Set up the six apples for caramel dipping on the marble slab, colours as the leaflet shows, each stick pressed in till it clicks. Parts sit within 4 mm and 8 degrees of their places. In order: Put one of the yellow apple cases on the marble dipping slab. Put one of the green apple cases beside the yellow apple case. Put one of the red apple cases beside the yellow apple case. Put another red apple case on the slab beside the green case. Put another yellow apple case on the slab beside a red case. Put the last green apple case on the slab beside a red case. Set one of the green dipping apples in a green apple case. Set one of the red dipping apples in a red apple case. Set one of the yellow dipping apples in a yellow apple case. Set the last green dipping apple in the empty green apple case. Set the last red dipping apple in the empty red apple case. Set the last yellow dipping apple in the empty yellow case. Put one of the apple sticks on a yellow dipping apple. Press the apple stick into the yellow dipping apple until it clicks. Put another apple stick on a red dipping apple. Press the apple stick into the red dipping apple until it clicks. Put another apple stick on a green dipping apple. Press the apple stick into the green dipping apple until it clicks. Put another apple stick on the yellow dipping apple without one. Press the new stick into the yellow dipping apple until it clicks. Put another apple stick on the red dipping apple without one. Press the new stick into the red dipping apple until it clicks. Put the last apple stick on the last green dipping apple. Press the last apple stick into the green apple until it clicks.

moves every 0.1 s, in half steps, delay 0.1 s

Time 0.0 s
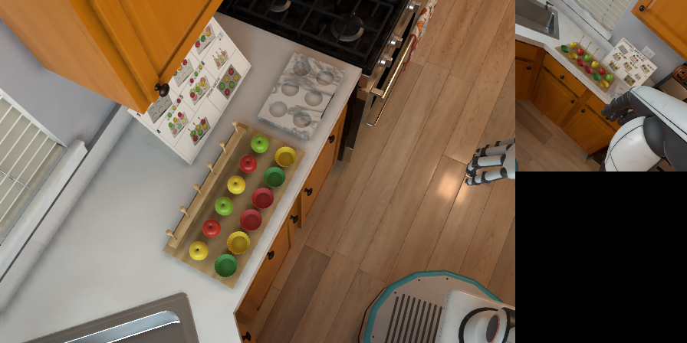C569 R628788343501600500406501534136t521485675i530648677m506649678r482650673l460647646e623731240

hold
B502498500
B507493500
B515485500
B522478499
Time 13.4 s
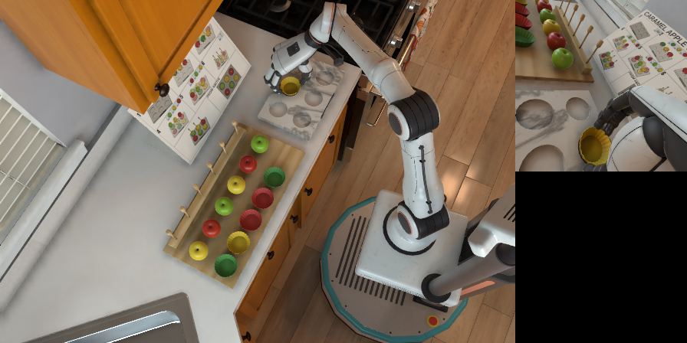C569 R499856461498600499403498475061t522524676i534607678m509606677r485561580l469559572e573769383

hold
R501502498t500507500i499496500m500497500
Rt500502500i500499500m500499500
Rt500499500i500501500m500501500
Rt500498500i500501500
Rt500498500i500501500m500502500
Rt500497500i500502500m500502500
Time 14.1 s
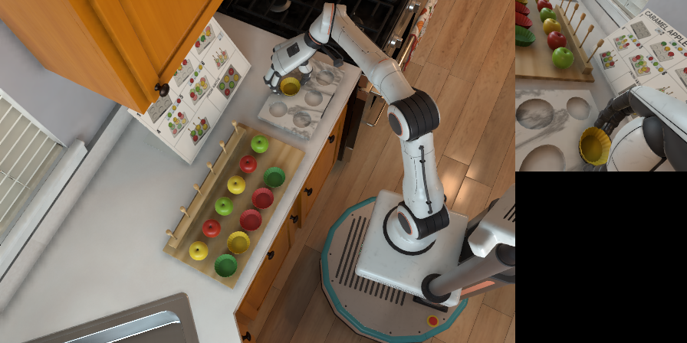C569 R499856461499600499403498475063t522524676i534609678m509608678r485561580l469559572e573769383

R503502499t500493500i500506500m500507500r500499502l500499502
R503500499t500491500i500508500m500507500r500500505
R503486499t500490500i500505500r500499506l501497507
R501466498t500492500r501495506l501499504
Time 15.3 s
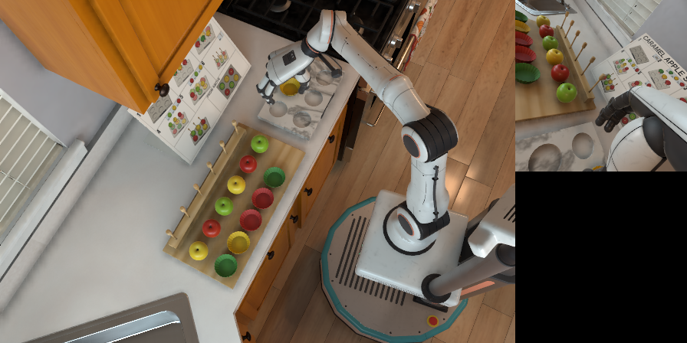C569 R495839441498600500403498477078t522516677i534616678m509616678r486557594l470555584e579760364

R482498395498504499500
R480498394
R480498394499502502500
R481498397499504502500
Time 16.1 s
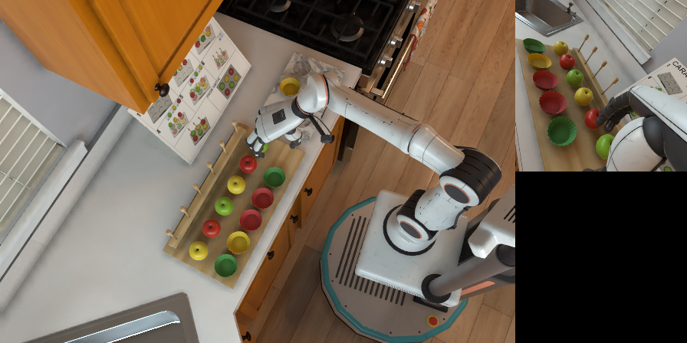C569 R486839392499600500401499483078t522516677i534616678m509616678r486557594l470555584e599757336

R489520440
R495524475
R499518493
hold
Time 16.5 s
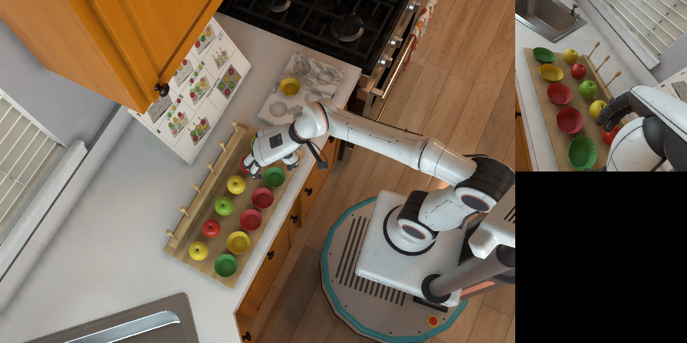C569 R484843380498600501401499485078t522516677i534616678m509616678r486557594l470555584e602758335

hold
hold
hold
hold
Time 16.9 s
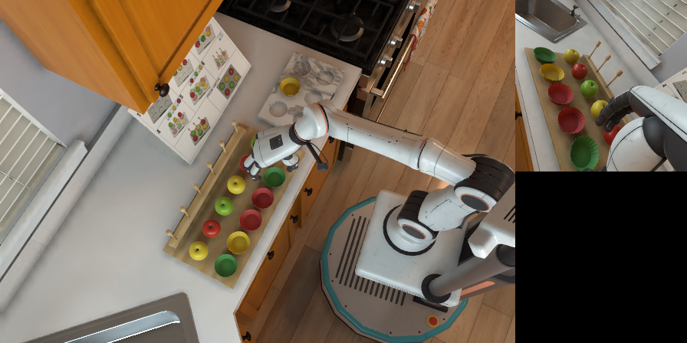C569 R484843380498600500401498485078t522516677i534616678m509616678r486557594l470555584e602758335

R499500502
hold
hold
hold
R502522501
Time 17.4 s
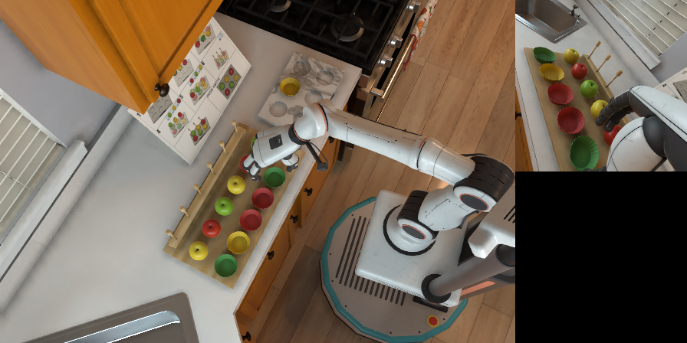C569 R484843380498600500401498485078t522516677i534616678m509616678r486557594l470555584e602757335

R502542501
R502548501
R500540500
R500528500
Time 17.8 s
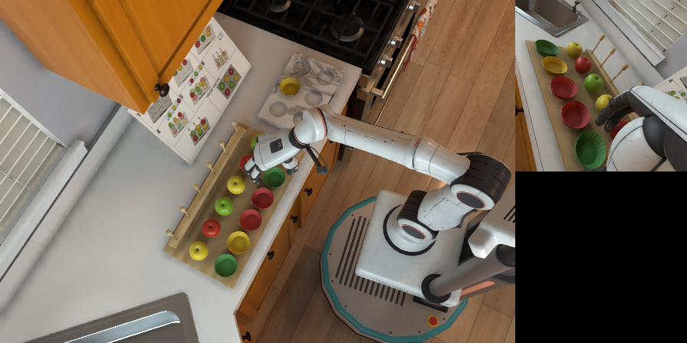C569 R484852380498600500401498484078t522516677i534616678m509616678r486557594l470555584e600757336

R502516501
R502506501
hold
hold
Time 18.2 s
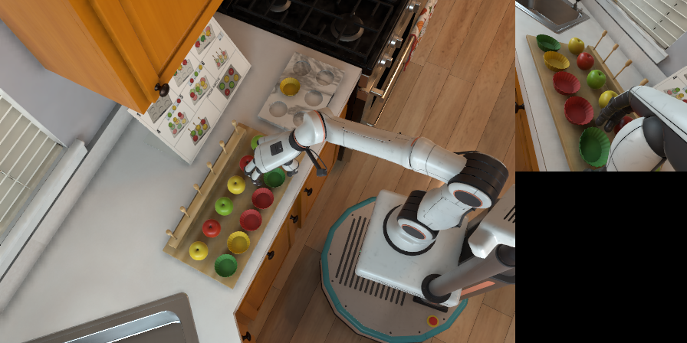C569 R484855380498600500401498485078t522517677i534616678m509616678r486557594l470555584e599757337

Rt500503500i500497500m500497500
R500502500t500505500i500495500m500495500
Rt500505500i500495500m500495500
Rt500504500i500495500m500495500
Rt500504500i500495500m500495500
Rt500504500i500496500
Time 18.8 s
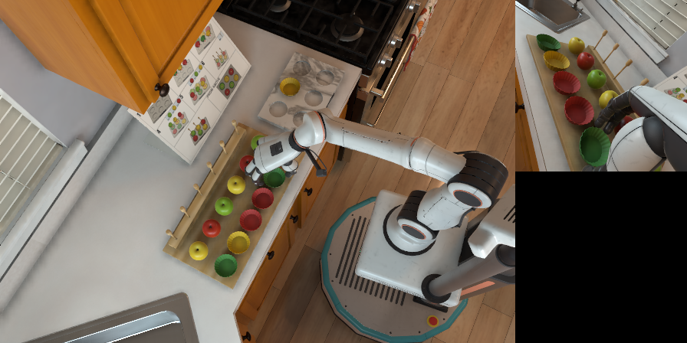C569 R484856380498600500401498484066t522522677i534610678m509609678r486557594l470555584e599757337

Rt500499500i500499500m500499500
Rt500503500i499498500m500499500r500500499
Rt500507499i499497499m500497499r500500496l500501497
R502496501t500511499i499496499m500496499l501500496
R503484499t500509499r500500496l501501496
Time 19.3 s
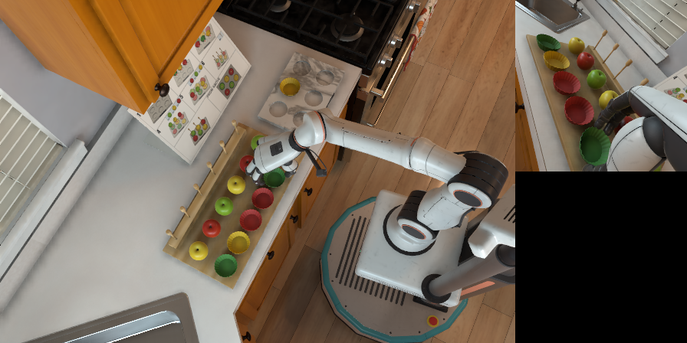C569 R484855380498600500401498484062t521524676i533608678m509607678r486557591l470556582e599757337

R502466501t500510499i500494500m500495499r500500496l501501496
R503440515m500494499r500500496
R504426534498498499500r500501496l500501497
R505446566498496499500m500495499r500501496l500501497
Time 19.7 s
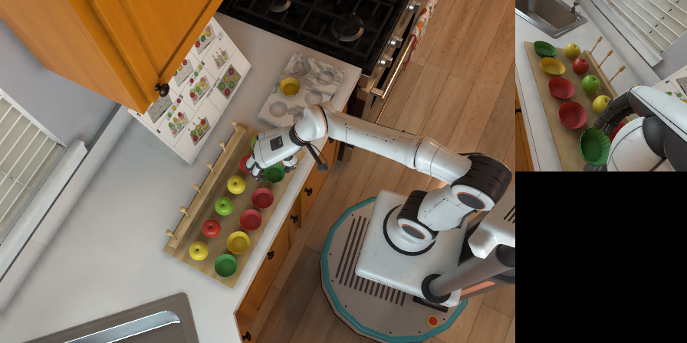C569 R484846382497600500401498484061t521524677i534607678m509606678r486557586l470557578e601757336

R506478594500496500500t501509499m500496499r500501496l500501497
R509496607500496500500t501508499i500496499r499501496l500501497
R510500608499496497500t501507499m500497499r499501497
R510500608501496498500t500506499i500497499r499502498
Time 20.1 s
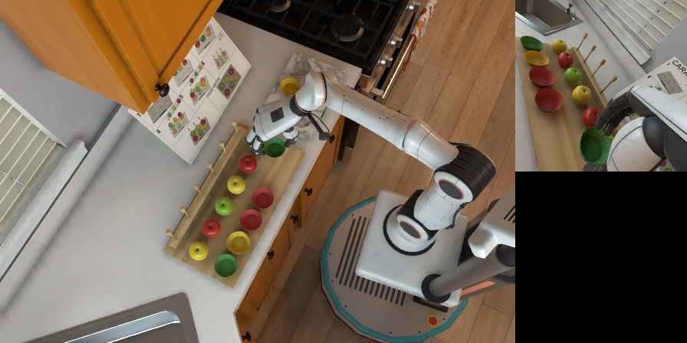C569 R485841402497600500402497481061t522524677i534607678m509606678r486558581l469559574e592757341

R510500608501494498500r500502499
R511500606500494500500t501509500i499496500r500502499
R510502605502496501500t501510499m500496499l500500499
R510510600503496499500i499495500
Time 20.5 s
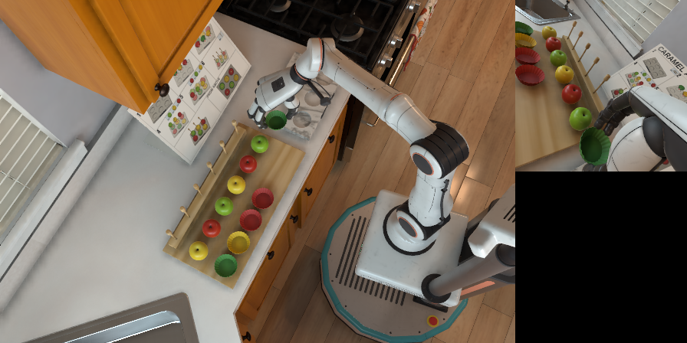C569 R487841429497600499403497476061t522524677i534607678m509606677r486560580l469559573e579759359

R509520589
R506528557t500508499i500495499
R504528522502500501500t500507499i500496499
R503518504m500497499
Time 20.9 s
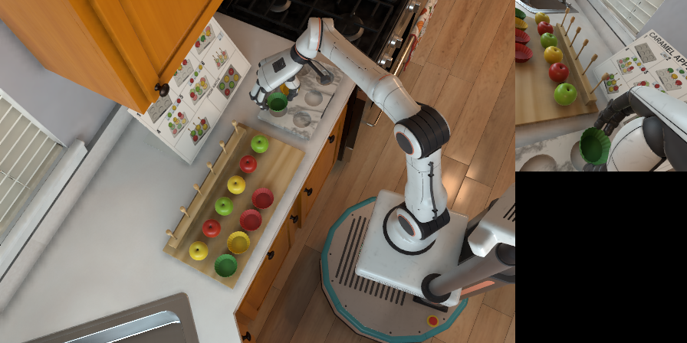C569 R488847442498600499403498475061t522524677i534607678m509606677r486561580l469559572e574763370

Rm500497500
Rt500509499
Ri499496500m500496500
Rt501509499
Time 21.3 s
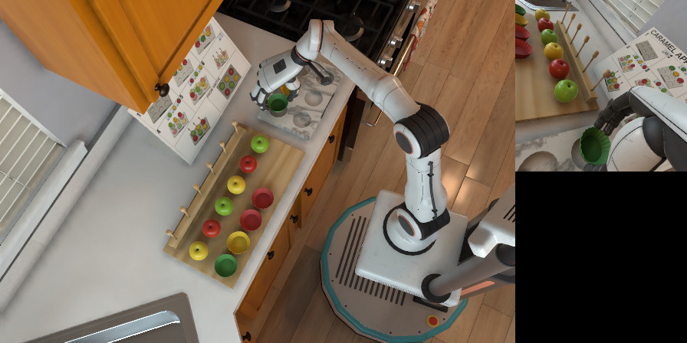C569 R488848442498600499403498475061t521524676i534607678m509607678r486561580l469559572e574763370

hold
hold
Rt500507499i500496499m500497499
R501498498t500506499
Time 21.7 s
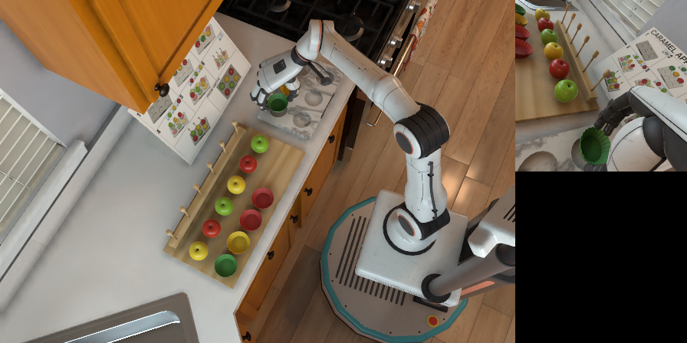C569 R488848442498600499403498475061t522524676i533607678m509606678r486561580l469559572e574762369

Rl501500501
Rt500507500r500500501
Rt500510499m500496499
R503510499i500496500r500501499
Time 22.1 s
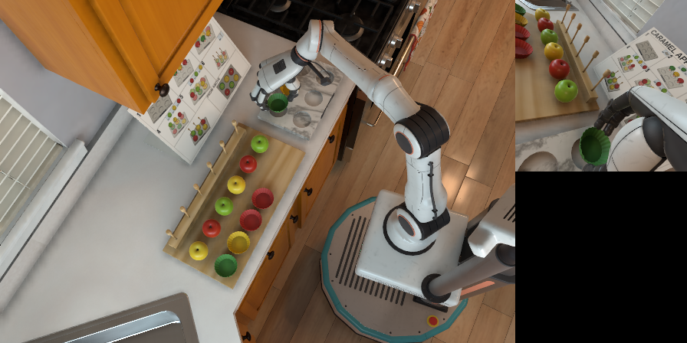C569 R488848442498600499403498475061t522524677i534607678m509606678r486561580l469559573e574762369

R504530500l500500499
R504540500t501509499
R503532499t501508499
R501518498t501507499m499497499
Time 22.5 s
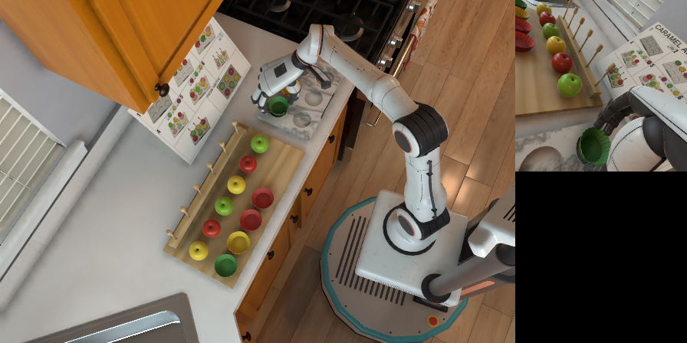C569 R489855442498600499403498475061t522524676i534607678m509606678r486561579l469559572e573763371

Ri499496499
Rt500506499i499497499r499500501l501500501
Rt500507500
Rt500509499i500496499m500496499
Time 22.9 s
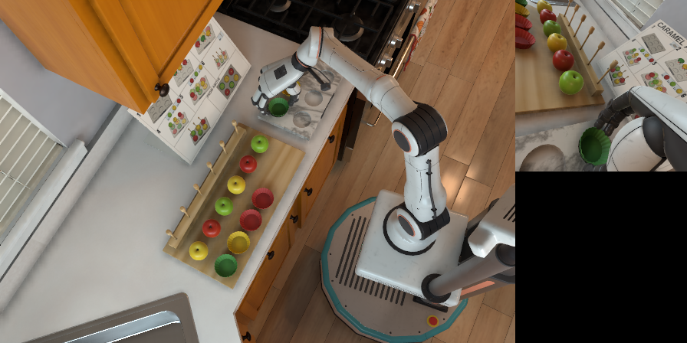C569 R489856442498600499403498475061t522524676i534607678m508606678r486561580l469559573e573763371

Rt500505500i500498500m500498500r500500499
R501500498t500500499i500500501m500500501l500500499
R501502498t500499500i500501500m500501500
Rt500498500i500501500m500502500
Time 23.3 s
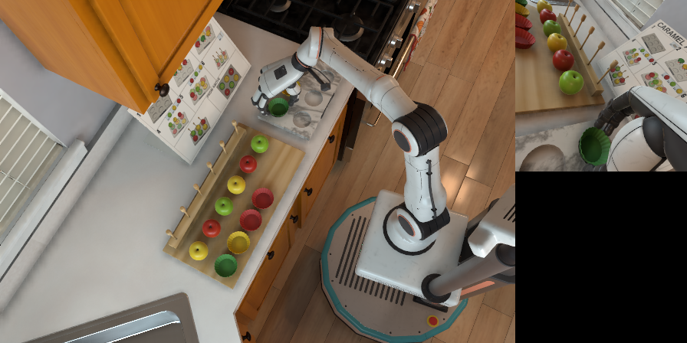C569 R489856442498600499403498475063t522523676i534608678m508607678r486561580l468559573e573763371

Rt500498500i500502499m500502499
Rt500497500i500503500m500503500
Rt500492500i500507500m500507500r500500504l501498505
Rt500491500r500498505
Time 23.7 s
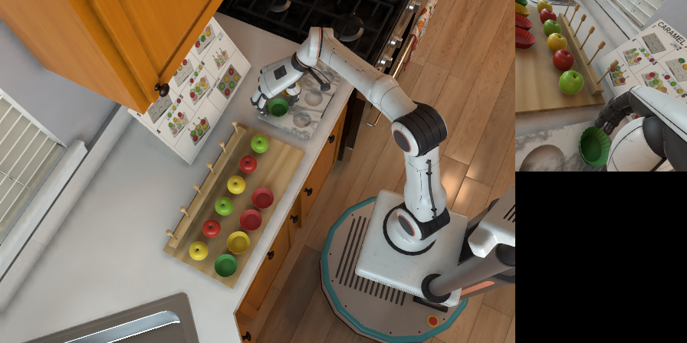C569 R489856442498600499403498475070t522521676i534612678m508612678r486561581l468558573e573763371

R503492499t500492500r500497510l502497505
R503476499t500495500r500499506l501499506
R502450496t500501500r500501505l501499505
R499424493t500503500r500500503l500501504
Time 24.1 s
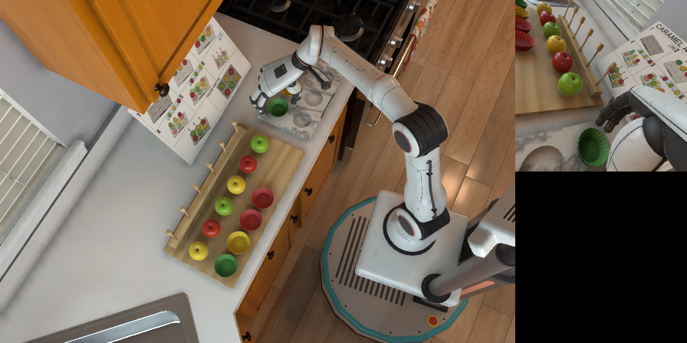C569 R489851442498600500403498475081t522513676i534616678m508615678r486559590l469556581e574763370

R494422469t500504500l501500503
R488446437r500499502
R485474410498502499500r500499502
R482490397500504500500
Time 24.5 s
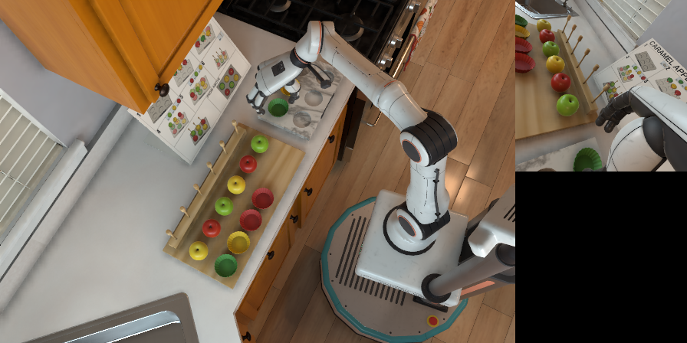C569 R487839433498600500403498475078t522517676i534616678m508615678r486558593l470556584e577760364

R482496395500504500500r500499501
R482498395498504499500
R482498397498504499500
R481498399499504502500
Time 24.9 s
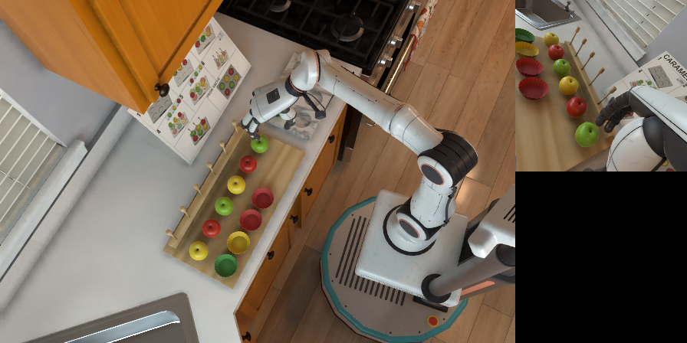C569 R483839408499600500402499479077t522517676i534616678m508615678r486557594l470555584e587757347

R481498397
R483498396499502502500
R482498397497504501500
R483498400497504501500
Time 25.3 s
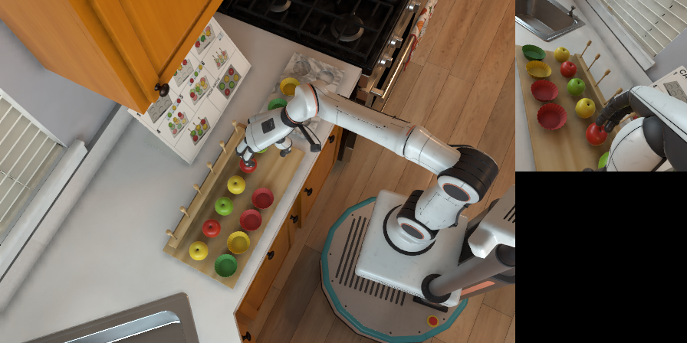C569 R479838388498600500402498482077t522517676i534616678m508615678r486557594l470555584e594757340

R483502400
R483508405499502502500
R487516427
R494524460497502501500
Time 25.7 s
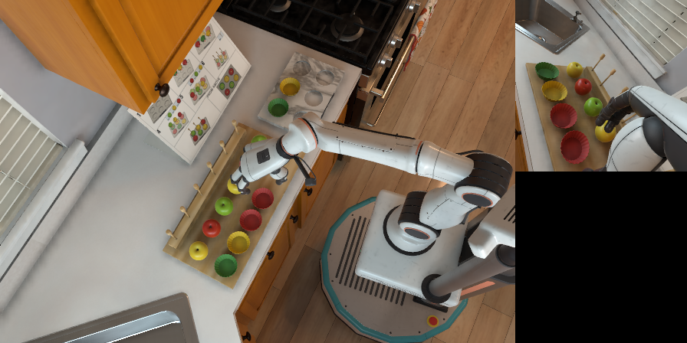C569 R475840365498600501401499484077t522517676i534616678m508615678r486557594l470555584e603757338

R499520486
R499512497
hold
hold
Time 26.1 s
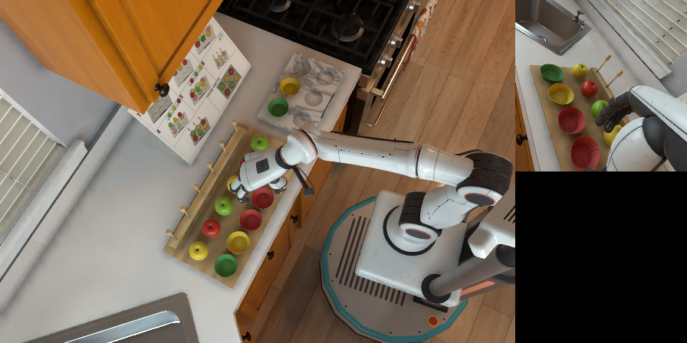C569 R474843363498600500401498485077t522517676i534616678m508615678r486557594l470555584e603757338

R502498501
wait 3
R501500503
hold
R502498501
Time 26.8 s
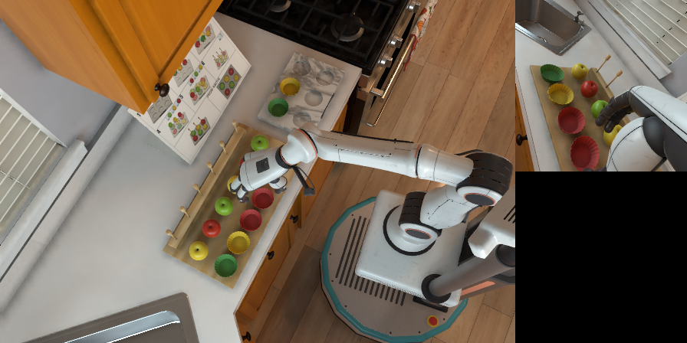C569 R475843363498600499401498485077t522517676i534616678m508615678r486557594l470555584e603757338

hold
R500502500
R500522500
R500542500
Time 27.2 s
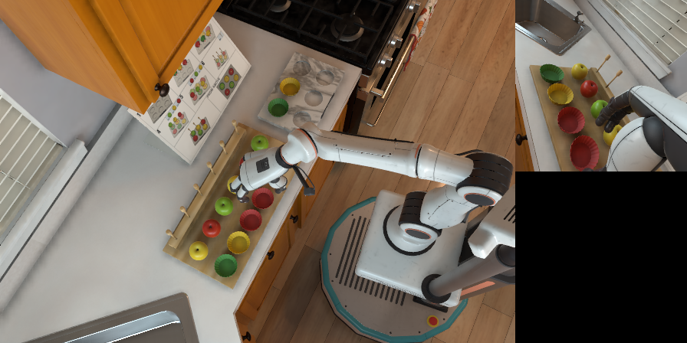C569 R474843363498600499401498485077t522517676i534616678m508615678r486557594l470555584e603757338

R502546501
R502540501
R502528501
R500514500502500501500
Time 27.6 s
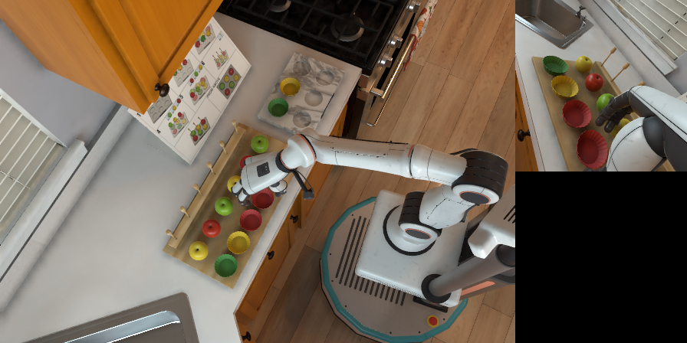C569 R474853363498600499401498485077t522517676i534616678m508615678r486557594l470555584e600757339

R500506500
hold
hold
R502498501
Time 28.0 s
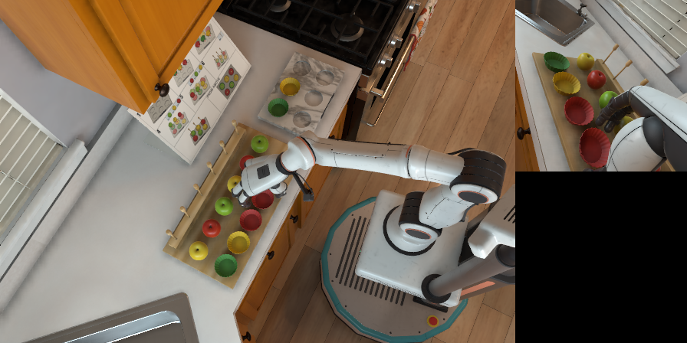C569 R474855363498600500401498484077t522517676i534616678m508615678r486557594l470555584e599757339

Rt500503500i500497500m501497500
R502500501t500506500i500495500m501495500
R500502500i500495500m500495500
Rt499504500i500495500m500495500
Rt499504500i500495500m500496500
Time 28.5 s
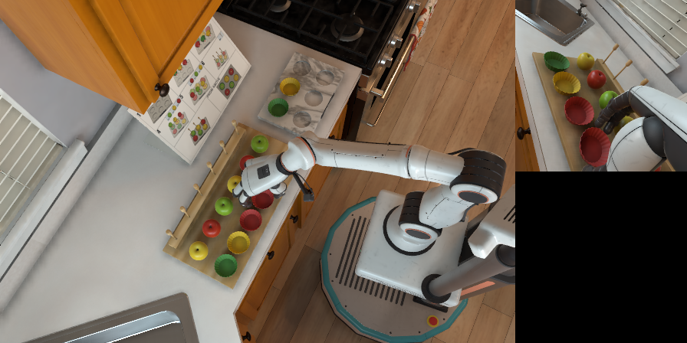C569 R474855363498600500401498485067t522522676i534611678m509610678r486557594l470555584e599757339

Rm500497500
Rt500501500i499500500m500499500
Rt501505500i500499500m500498499r500500498l500500498
Rt501509499i500497500m500496499r500500496l501500496
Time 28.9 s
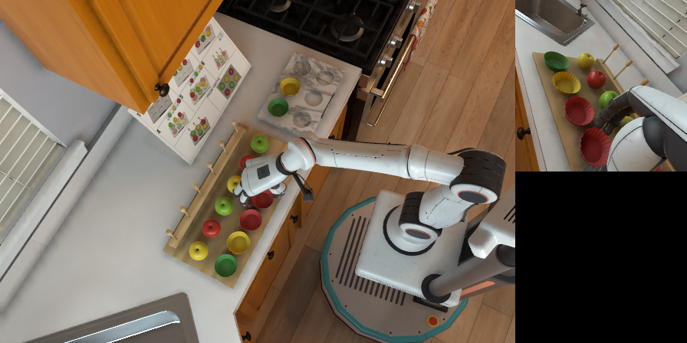C569 R474855363498600500401498485064t521523676i533609678m509608678r486557594l470555584e599757339

Rt501509499r500500496
R502496501t501510499i499494499m500494499r500500496l501501496
R502484501r500500496l501501496
R503466504r500501496
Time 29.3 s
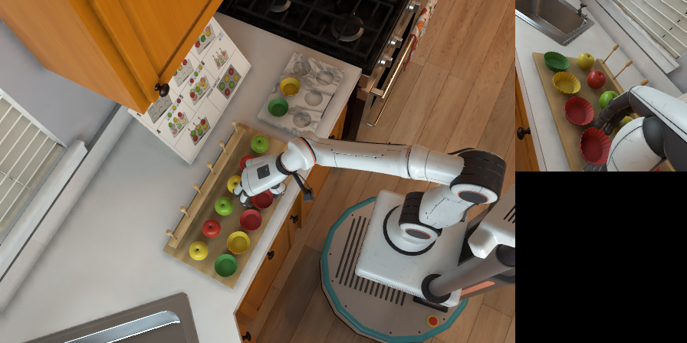C569 R474854363498600500401498485061t522524676i533607678m509607678r486557588l470556579e600757339

R508440515t500510499r500501496l500501497
R512426533r500501496l500501497
R521446563500498500500
R529478590r499501497l500501497
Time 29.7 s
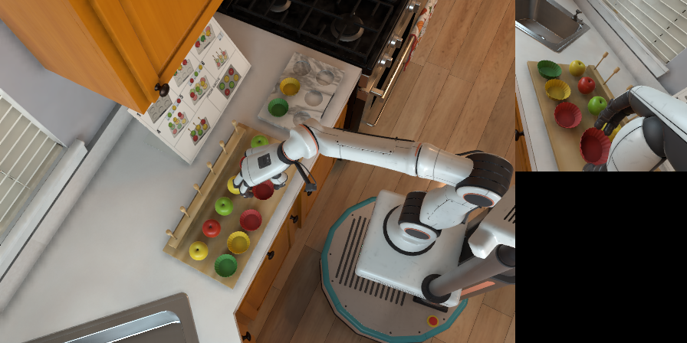C569 R477841371497600500401497484061t521524676i533607678m509607678r486558583l470558575e602757337

R533496604498496499500
R533500608r499502498l500501498
R534500607501498498500
R535500605
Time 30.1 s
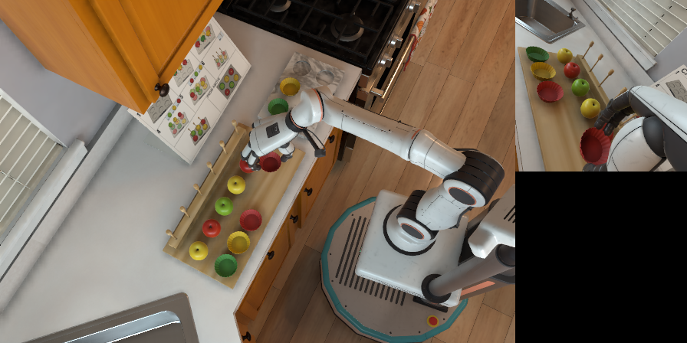C569 R483841393497600499402497482061t521524676i533607678m509607678r486559580l469559572e595757339

R535500605501498498500i500496500r500502499l500501500
R532502606501496498500
R532502606
R534502607502498496500
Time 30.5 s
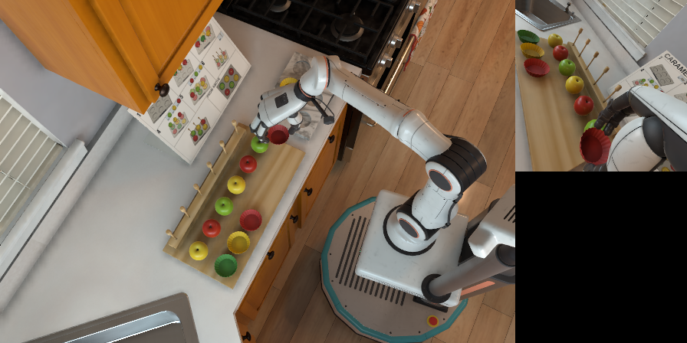C569 R490841416497600499402497480061t521525676i534607678m509607678r486561580l469560572e586757348

R535500605t500509499
R534500602501498498500t500508499m500496499
R535500605
R535502605503498499500
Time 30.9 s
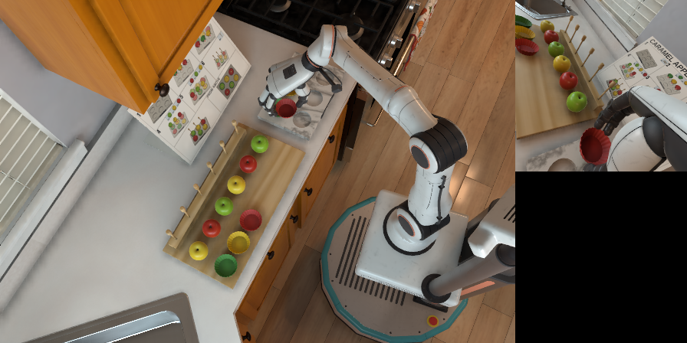C569 R496841436498600499402498478061t521524676i534607678m509607678r486561580l469560572e581759359

R534500602503496499500
R532500601
R532500601
R534502602500498500500
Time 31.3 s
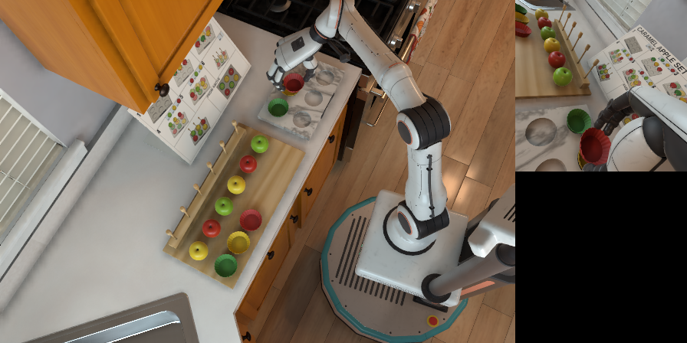C569 R503841459498600499403498476061t521524676i534607678m509607678r486561580l469560572e576764375

R532508597
R529520586503498499500
R518528555
R508530523
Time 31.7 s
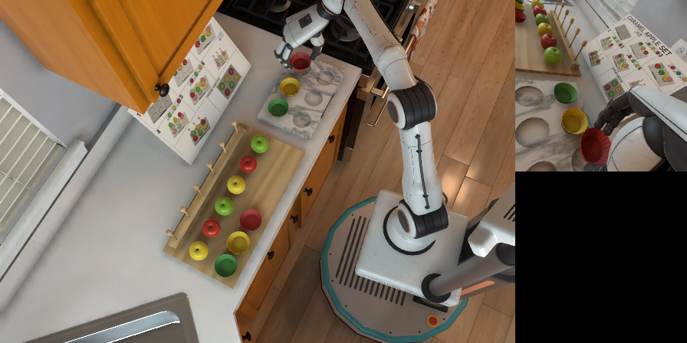C569 R510845480498600498403498475061t521524676i534607678m509607678r486561580l469560572e574776396

R501516503
hold
hold
hold
